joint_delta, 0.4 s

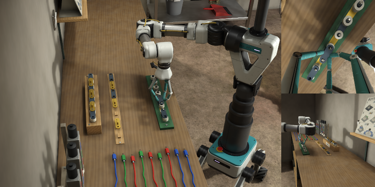R joints 85 70 -70 116 -90 101 88, 431 -289 54, 0 -1 -100, -74 68 -1, 16, tips 0 -23 199, 6 9 197, -6 9 197. Torso joints 275. Base. Camera 1627 476 1185, -63 -48 -61, -60 80 0

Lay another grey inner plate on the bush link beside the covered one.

R493501497502494492500485t500515495i494491496m506490497 B500500500
